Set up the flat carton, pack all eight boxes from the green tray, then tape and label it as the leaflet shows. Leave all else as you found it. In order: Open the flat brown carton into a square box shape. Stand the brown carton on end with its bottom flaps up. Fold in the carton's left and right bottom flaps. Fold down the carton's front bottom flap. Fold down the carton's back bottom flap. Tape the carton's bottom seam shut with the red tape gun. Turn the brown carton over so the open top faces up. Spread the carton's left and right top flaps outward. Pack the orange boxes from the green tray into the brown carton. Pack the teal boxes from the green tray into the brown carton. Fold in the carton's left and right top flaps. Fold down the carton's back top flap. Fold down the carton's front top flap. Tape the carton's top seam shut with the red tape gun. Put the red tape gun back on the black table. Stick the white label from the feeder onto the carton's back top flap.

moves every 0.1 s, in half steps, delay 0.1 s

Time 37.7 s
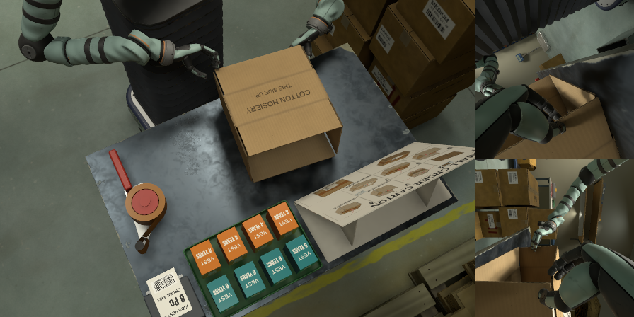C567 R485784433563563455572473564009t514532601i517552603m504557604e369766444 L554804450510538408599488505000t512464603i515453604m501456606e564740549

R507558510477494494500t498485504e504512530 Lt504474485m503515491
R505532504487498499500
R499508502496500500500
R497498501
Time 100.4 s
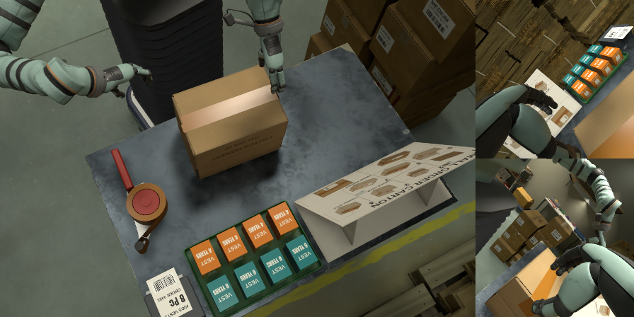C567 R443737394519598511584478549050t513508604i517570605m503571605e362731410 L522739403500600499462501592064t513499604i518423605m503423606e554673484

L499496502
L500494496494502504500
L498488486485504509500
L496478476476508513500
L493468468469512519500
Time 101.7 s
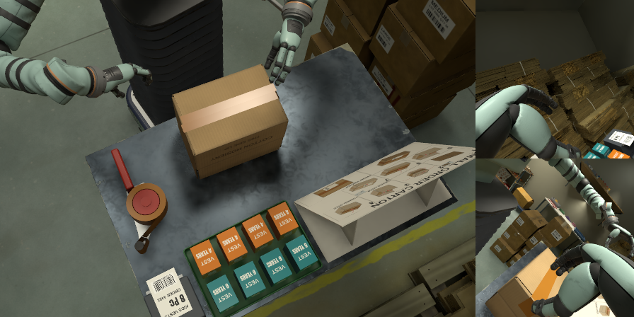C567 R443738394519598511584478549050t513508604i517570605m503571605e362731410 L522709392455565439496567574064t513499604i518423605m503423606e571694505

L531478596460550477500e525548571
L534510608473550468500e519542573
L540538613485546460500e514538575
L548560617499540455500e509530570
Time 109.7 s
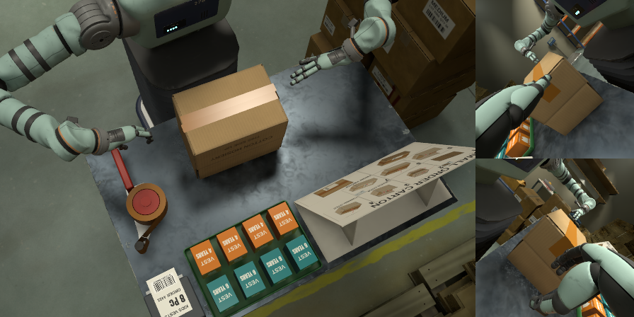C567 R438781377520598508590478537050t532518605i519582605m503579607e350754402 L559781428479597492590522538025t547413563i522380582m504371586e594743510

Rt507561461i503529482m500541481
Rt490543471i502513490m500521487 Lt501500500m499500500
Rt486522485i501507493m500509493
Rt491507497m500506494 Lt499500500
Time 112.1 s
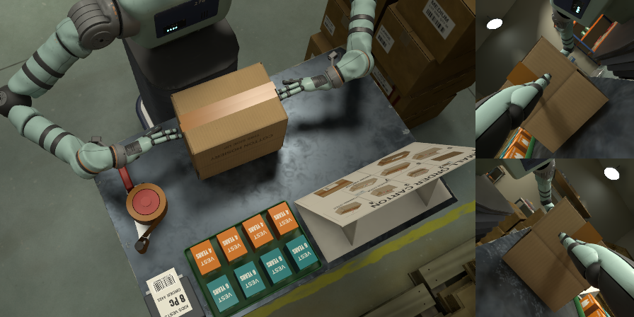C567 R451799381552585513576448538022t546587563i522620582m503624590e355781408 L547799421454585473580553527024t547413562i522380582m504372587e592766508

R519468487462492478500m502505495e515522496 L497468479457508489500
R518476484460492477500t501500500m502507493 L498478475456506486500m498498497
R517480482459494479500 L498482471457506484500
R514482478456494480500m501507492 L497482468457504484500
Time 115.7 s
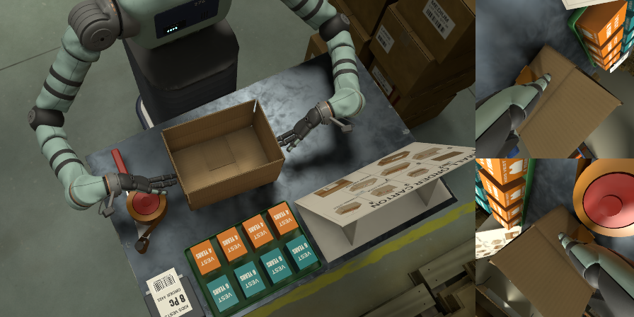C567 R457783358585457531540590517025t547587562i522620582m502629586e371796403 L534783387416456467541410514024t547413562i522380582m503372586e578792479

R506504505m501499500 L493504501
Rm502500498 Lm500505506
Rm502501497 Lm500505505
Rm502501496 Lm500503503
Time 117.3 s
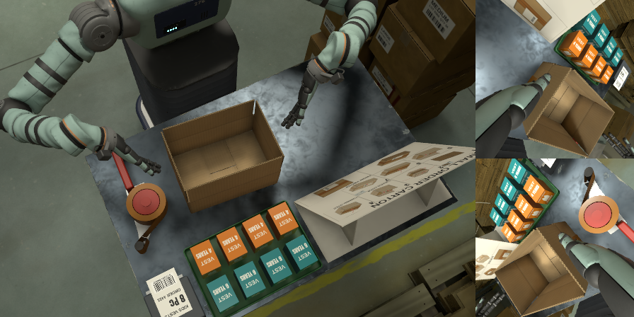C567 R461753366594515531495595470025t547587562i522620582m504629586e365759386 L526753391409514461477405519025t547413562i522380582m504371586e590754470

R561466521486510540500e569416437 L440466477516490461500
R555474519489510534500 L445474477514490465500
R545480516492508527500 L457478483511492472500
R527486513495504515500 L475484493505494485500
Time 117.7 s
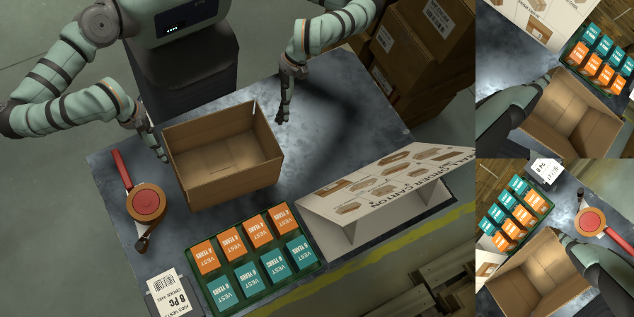C567 R473748369588543521466586462025t547587562i522620582m504629586e380742375 L515748385420543458450414506025t547413562i522380582m504371586e582736454

L488492501
L497496505500500500500
L501498503
hold
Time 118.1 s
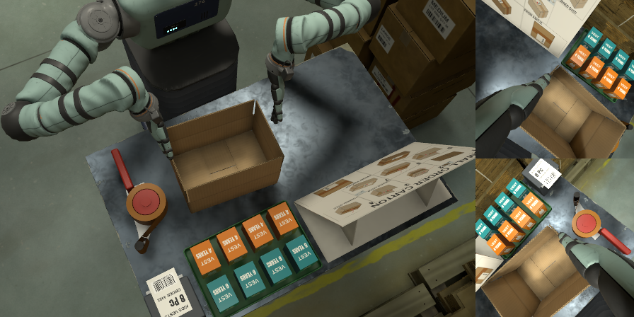C567 R475747370586547519462584462025t547587562i522620582m504629586e382741374 L512747385423547457446416504025t547413562i522380582m504371586e581734452

hold
R499496502
L501498503
R499496502
hold
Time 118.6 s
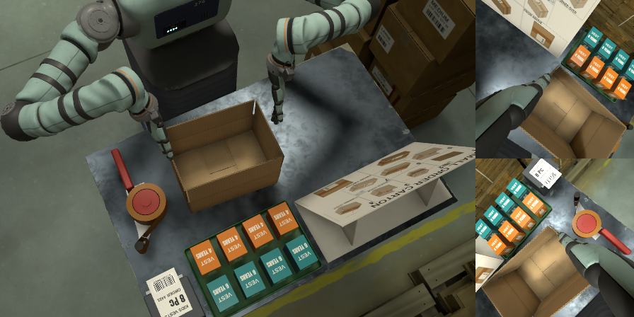C567 R475747370586547519463584462025t547587562i522620582m504629586e382741374 L513747384423547457446416504025t547413562i522380582m504371586e581735452

hold
R521514507500502509500 L479514493507500494500
R540534514503504517500 L464534483513498491500
R533556509507504514500 L472556485514498493500
R516568503507502510500 L488568492512498497500e486536478
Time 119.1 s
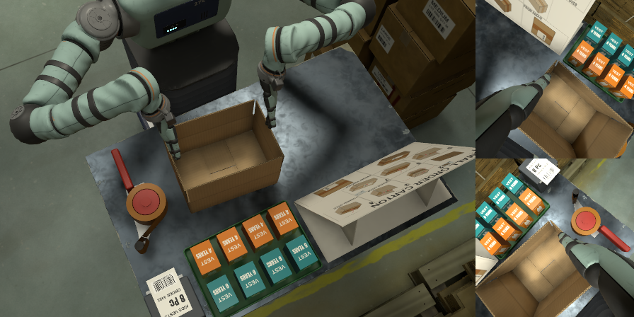C567 R480752371583553519455582464025t547587562i522620582m504629586e388740372 L508753382425553460443418498025t547413562i522380582m504371586e577734448

R491552496 L510552502
R469530490502500501500 L531530514503500499500
R458516490 L541516521
R455512488m500498502 L545512521
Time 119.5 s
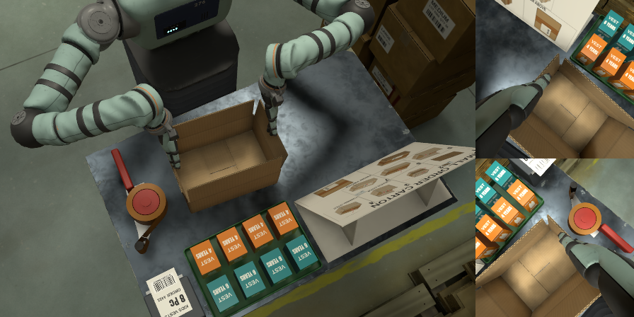C567 R476764369581555520453582467024t547587562i522620582m504627588e383746374 L513764383426556462442419494024t547413562i522380582m504373588e579740450

R457514484m500502497 L547516517m499498497
R461518484i500501499m499504495 L542518515500498500500m499497496
R472506489i500502498 L528506511m499496495
R487486494i500501499m499506492 L515486505m499493493
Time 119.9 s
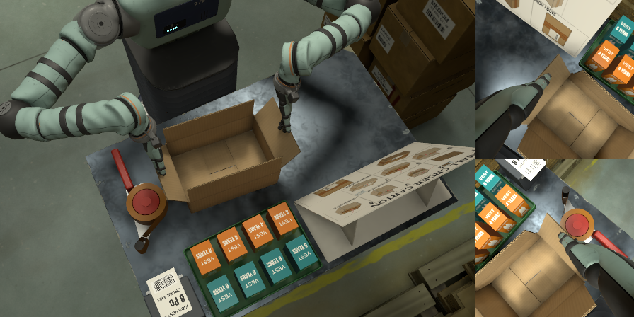C567 R468766366581555520453582467022t547587562i523620582m504624591e375746378 L521767386426555461442418494022t547413562i522380582m504377591e584742456

R500462500i500501499m499507491 L502462501m499491491
R508444506i499500500m500506493 L490444498m500491491
R512434508499500502500i500499500m500507492 L486434498
R512436508i500500499 L487436499m500496495
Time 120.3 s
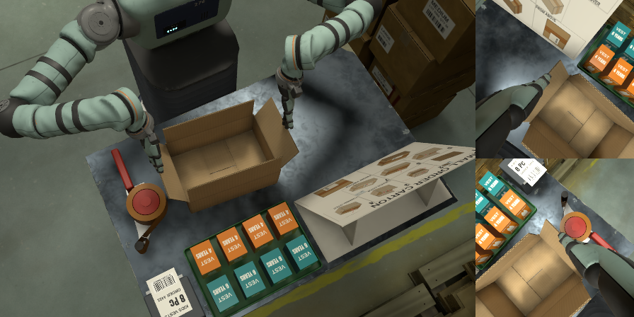C567 R469756366581555520453582467025t547587562i522621582m503630584e378741376 L520757385426555461442419494026t547413562i522380582m503369583e582736455

R507460508i501500500m500500501 L493460501m500502502
R503484503m500498503 L497484503
Ri500500501m500497504 Lm500503503
hold
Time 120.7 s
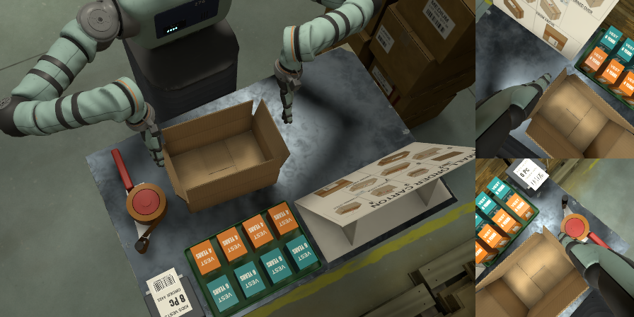C567 R470751367581555520453581467026t547587562i523621581m503630584e380738376 L518752385426556461442419494025t547413562i522380582m503370585e581733454

R501498498 L501496498
R507496475498498499500i500501499 L504496478500498500500
R513496447498496499500 L507496451498496499500
R520496419496494498500 L510496425496494498500
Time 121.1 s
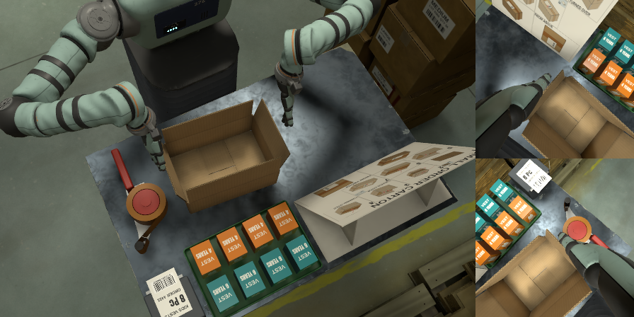C567 R471751362581555521453581466025t547587562i523621581m503629585e381738375 L519751381427556461442419493025t547413562i522380582m503371585e580733452

R526494400495494497500e547500480 L514496407494492499500
R527494389495494497500e557500478 L515496401494492499500
R529496390494494499500e562496480 L515496401493492497500
R529508399494494499500e566498482 L516506408495492497500
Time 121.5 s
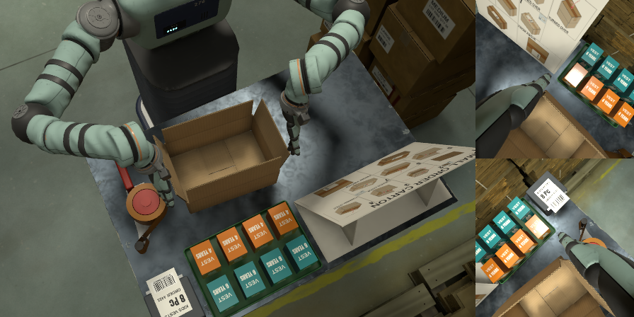C567 R478751337580555525457581461026t547587562i523622580m503629585e393737370 L523751357430555455442419493025t547413562i522380582m503371585e569730440

R527524409495496497500e565506484 L516524417496492498500
R525552426498498499500e559522487 L516552431498494499500
R526576444501500503500e558534489 L520576443500496500500
R526590457501502503500 L518592456502498501500
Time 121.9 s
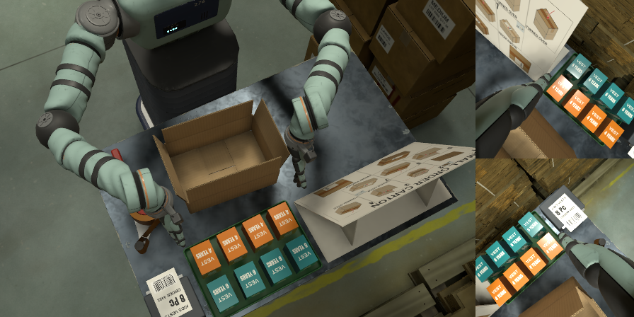C567 R483762320579555527458581459026t547587562i523622580m503629585e406740367 L526762341431555453442419491025t547413562i522380582m503371585e558735431

R522594466502502501500 L516596465504498502500
R516588479502502501500 L511588476
R509580491 L505580489
R504570500 L501572498
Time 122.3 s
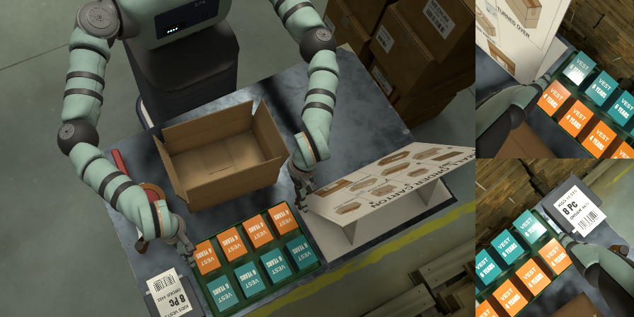C567 R487782314579555528457581461026t547587562i523622580m503629585e412749367 L529782334431555454442419489025t547413562i522380582m503371585e552744427

R503562503 L501562503
R502550505 L500550504500500500500
R502538505 L500538504
R500520504 L498520504
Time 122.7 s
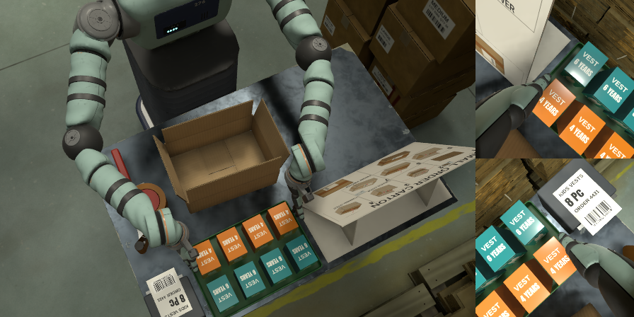C567 R487793314579555527457581461026t547587562i523622580m503629585e412755367 L529793334431555454442419489025t547413562i522380582m503371585e551750427

hold
hold
hold
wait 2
L501496507
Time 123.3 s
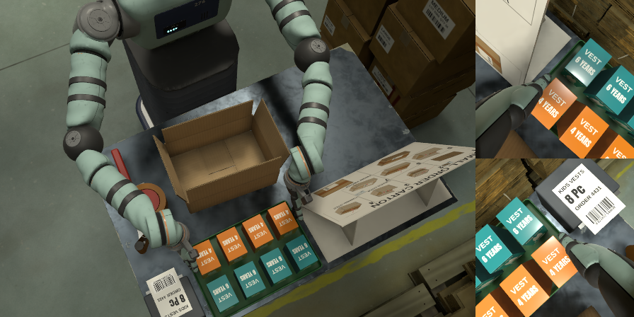C567 R487795314579555527457581461026t547587562i523622580m503629585e412756368 L529795334431555454442419489025t547413562i522380582m503371585e551751427

R502494505
hold
L499496506
hold
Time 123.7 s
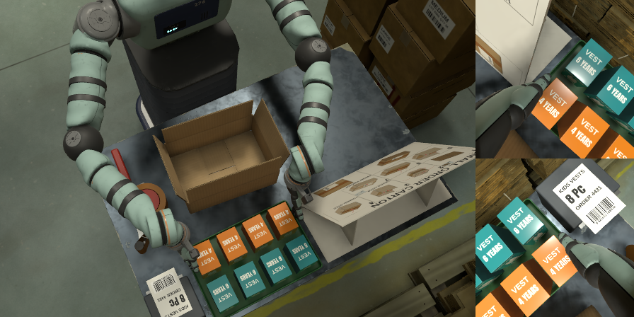C567 R487795314579555527457581461026t547587562i523622580m503629585e412756368 L529795334431555454442419489025t547413562i522380582m503371585e552751427

hold
R509496509 L495496502
R520496514 L487496499
R524496515502498501500 L484496497502498501500
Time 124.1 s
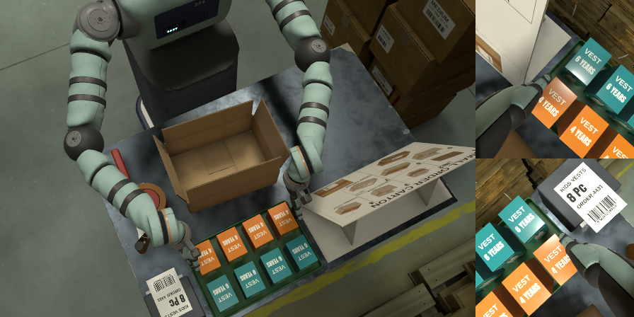C567 R490795315579555527457581461026t547587562i523622580m503629585e413756368 L527795334431555454442419489025t547413562i522380582m503371585e550751427

R526496516 L482496496
R527498517 L482496496
R527498517 L482496496
R526496514 L481496498
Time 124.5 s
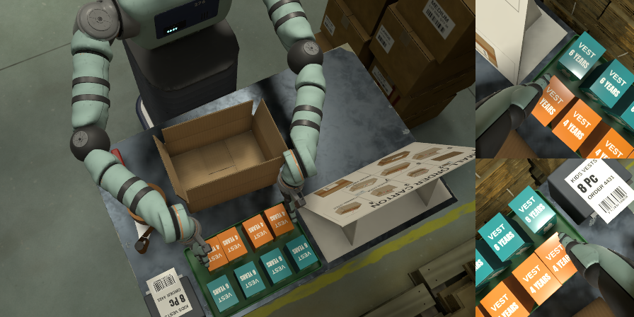C567 R495795317579555528457581461026t547587562i523622580m503629585e416756368 L524795332431556454443419488025t547413562i522379582m503371585e546751425

R526496514 L483496499
R526496516502500501500 L484496497501500503500
R520496514 L487496499
R515496511 L488496503i500501501
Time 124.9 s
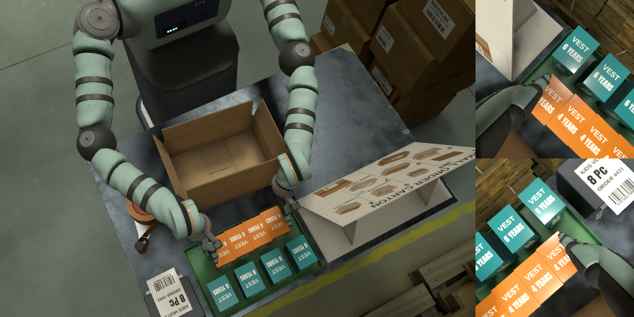C567 R500795320578556528456581462027t547587562i523624578m503630584e420756368 L521795330431556454443419487026t547413562i522377579m503370583e541750423

Rm501498503 Li500503503m501501502
R506496507501498498500i500497504 Li500504505
Ri500496505m501496505 L496498505499500502500i500504504m500503504
Ri500495505m500497504
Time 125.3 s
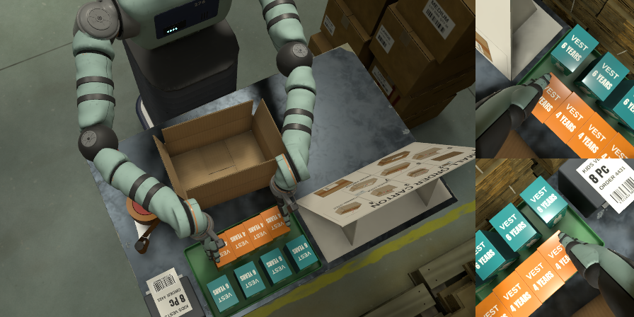C567 R501795320578556529456581462028t547587562i523624577m504632582e421756368 L520795330431556454443419486028t547413562i522376577m504368582e538749422

Ri499495506 L495496506i500504505m500504505
Ri499494506m500496504 Lm500505506
Ri499493508 Li500505506m500506507
R505494509m501496505 L495494506
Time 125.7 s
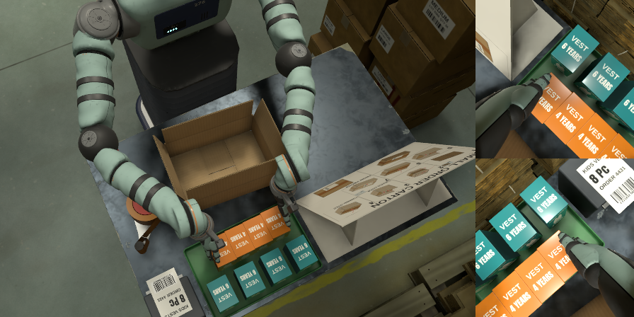C567 R501795320578556529456581462027t547587562i522623578m503631583e421756368 L520795330432557454443419486028t547413562i522377577m504368582e538749422

R505482509i500492509m501495506 L493482506i500505507m500507508
R505466509m501494506 L492466507
R504444511e510482498 L491444509i500507508m500508508
R502424514i499492509m500494506 L491422511i500509509m501508509
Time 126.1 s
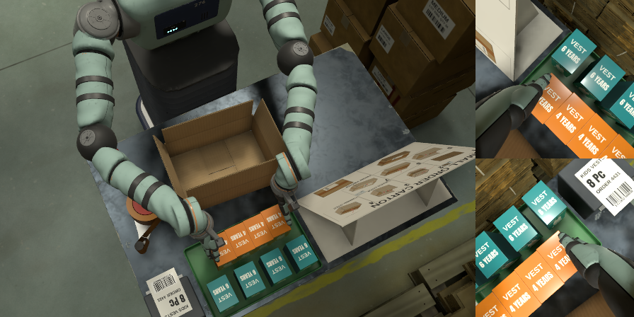C567 R500789320578557528455581462026t547587562i523622579m504630584e421753367 L520789330432557454442420486027t547413562i522377579m503370584e540746423

R501404518i499491509 L488404517
R502390521i499493508m500495506 L485390519i500507508m501507508
R499386526i500493508 L483386523e501452507
R494386532i500492508m501494507 L480386528i500507508
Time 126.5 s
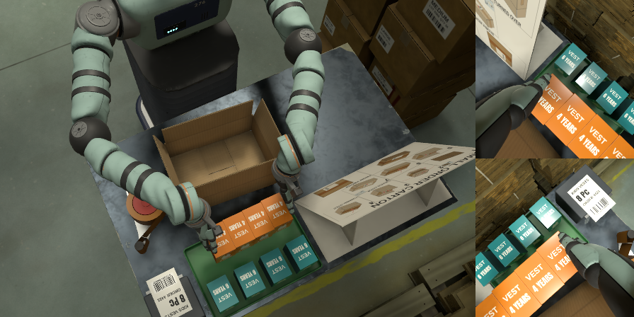C567 R499770322577557528455580461026t547587562i522622579m503630584e419744367 L519770332432557454442420486026t547413562i523378580m504370585e543737424

R491392540502498496500i500492509 L480392535i500508508m500507507
R491400549502500496500i499491510 L475400544497504505500
R489418567502502496500m501493507 L475420559497508505500
R485438586502506496500i499490510e464494501 L475440574498512504500
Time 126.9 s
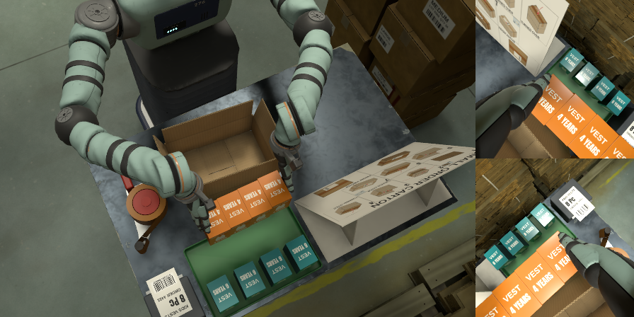C567 R495747332578557526454580462026t547587562i523622580m504630585e413730368 L516747342431557454442420487025t547413562i523379581m504371586e550724429

R482460602503508495500i499490510 L473460589498514504500m500507507
R480476612504508495500i499490510m500493507 L471476597498514504500
R476488614503506497500 L467488601497512505500i499508508e560518536
R474498609502502496500 L465496600499510506500e548526529
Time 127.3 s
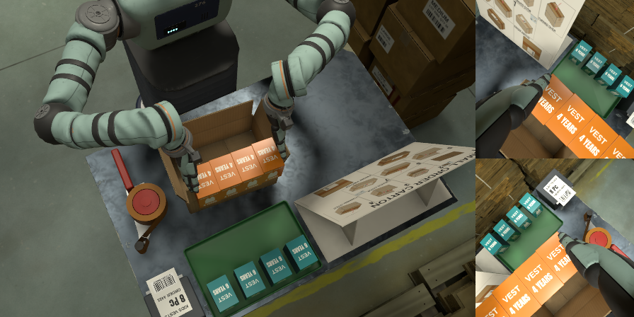C567 R489741354580557519451580466025t547587562i523621581m504629586e402731369 L511742362429557459441420491025t547413562i523379580m504371585e564724437

R478504591 L467502586
R484506569 L471506564
R492504541m501494507 L480504535
R501500516503498497500i499490510 L488500512498504504500
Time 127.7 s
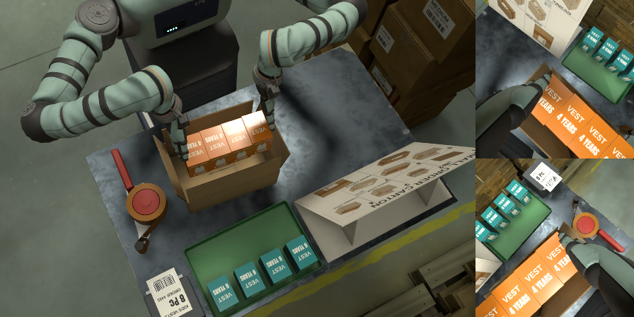C567 R484743368580557519451580466025t547587562i522621581m503628586e397733370 L506743376428557460441419492025t547413562i522379581m503371585e569726441

hold
Rm501495506 Li500508508
Rm501494506
R506502507m501493507 L492502503i500509509
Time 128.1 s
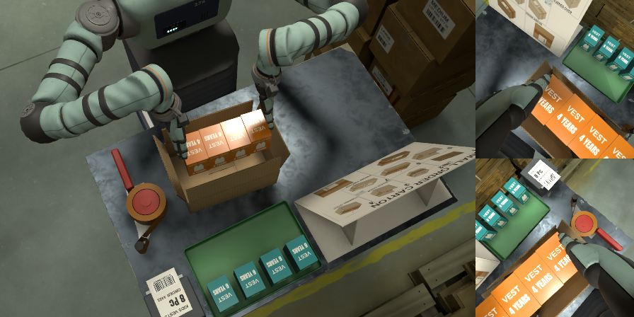C567 R484743368580557519451580467025t547587562i522621581m504629586e397733370 L506743376428557461441420492025t547413562i522379581m503371585e570726442

R506530507m500492508 L492530503
R507562508m500494506e495554496 L493562506
R507578508m500495505e493566497 L494578504498500504500
R507582508502496496500 L494582504i499509509
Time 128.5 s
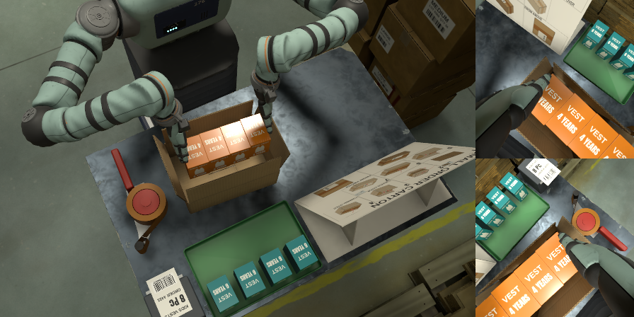C567 R484755368580557519451580466025t547587562i522621581m503628586e395741369 L506755377428557461441420492025t547413562i523379581m504371585e572734442

R506578507m501495504 L492580503m501508508
R506574507 L492574503
R506572507i500490510 L493570501
R506570505 L494568499
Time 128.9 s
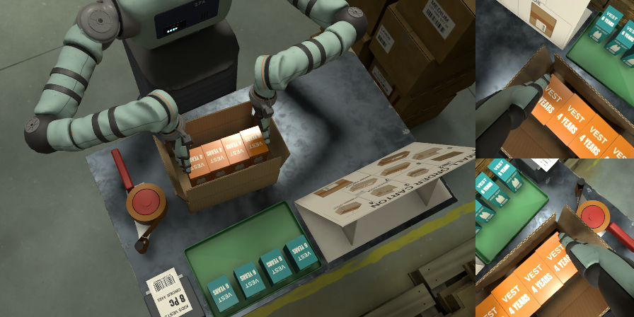C567 R484772369580557520451580466025t547587562i522621581m504628586e392751370 L506772377428557461441420492025t547413562i522379581m504371586e574744443

R509564500m501496505 L494564495
R511560496i499490509 L495560491i500509509e496554500
R512554492 L499554488
R514548489 L499548484
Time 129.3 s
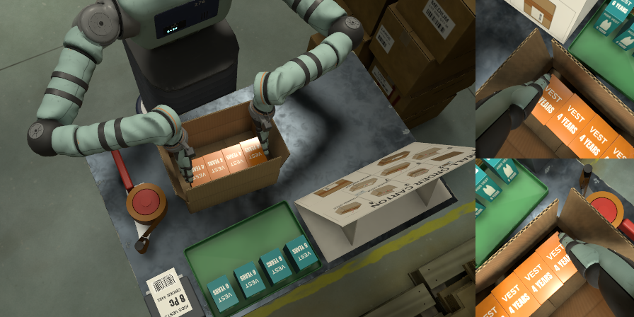C567 R485784367580557520451580466025t547587562i523621581m504629586e391757371 L507784375428557461441420492025t547413562i523379581m504371586e574751443

R514538484i499489510 L500538480i499510509
R514530484 L500530480
R513524491i499489511e509530504 L498522486
R510518498i499488511 L494516493i499510510m500506507
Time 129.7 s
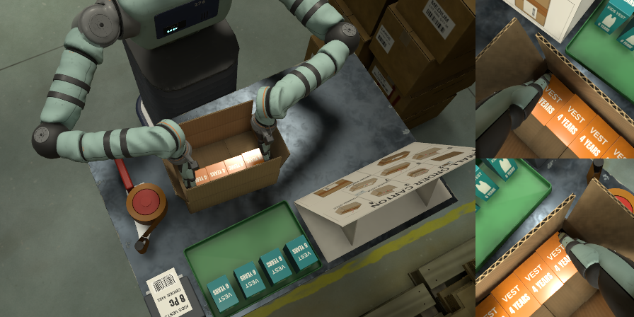C567 R487793362579557520451580466025t547587562i522621580m504629586e392763372 L508793371428557461441420492024t547413562i522380581m504372586e572757443

L492508498
Rm500495505
Rm500495505 Li500509509m501506506
Ri499488511
Lm501505505
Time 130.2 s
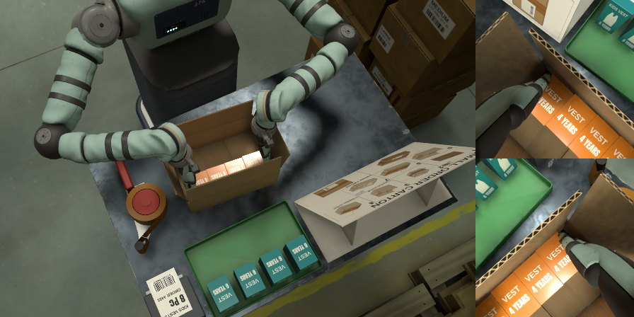C567 R486794362579557520451580466025t547587562i522620581m504628586e392763372 L508794371428557461441420491025t547413562i523380581m504371586e572757443

R503500503501498498500 L495498502499502502500m500506506
R499500502499500502500i500488511 L498498504501502498500
R496500500497500505500 L501500503500500496500
R494500499497500505500i500490509 L503500503501500494500
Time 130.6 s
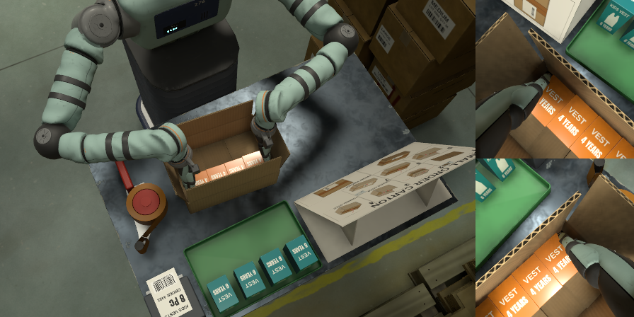C567 R485795361577560519448578465021t547587562i522617585m504625589e392762372 L509795371430560461438422490022t547413562i522382584m504374589e572756442

R496500500498500504500m500501500 L503498503502500496500i499507507
R497498501499500502500i499492507m500504496 L501498503501500498500i499507506m500503502
Rm500504496 Li499505505
Ri499496504m500501498 Li500504503m500501501
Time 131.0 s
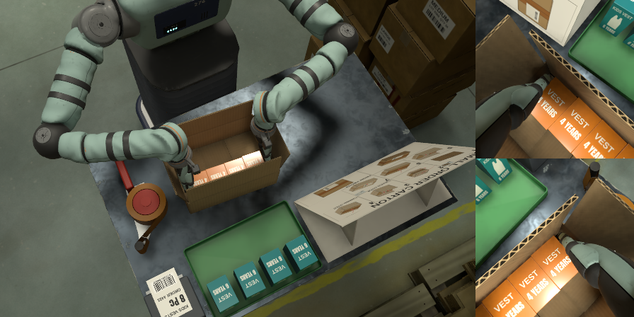C567 R484795361576562518446576465020t547587563i522613589m504627589e392761372 L510795371432563462436424489019t547413562i522385587m504377592e571755442

Ri500497503m500499500 Lm500498498
Ri500499501 Li500502501m500497497
Rm500503496 Lm500495495
Ri500499500 Lm500497497
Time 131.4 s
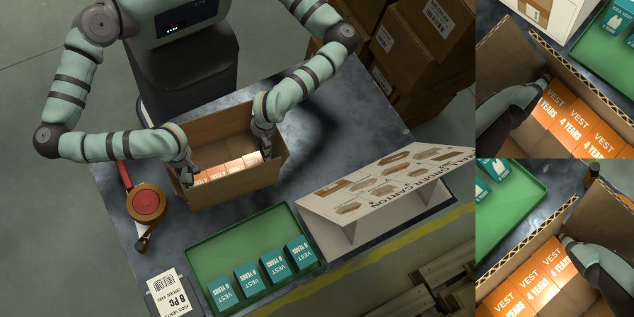C567 R485795361576562518446576465020t547587562i522615588m504624591e392761372 L510795371432562462436424489021t547413562i522384586m504374589e571755442

R500494504i501500500 L500494504i500501501m500497497
R500482504i501500500 L500482504i500501500m500497497
R499464502i501501499 L501464503i500500499
R499448502 L501448503i500499499m500498498
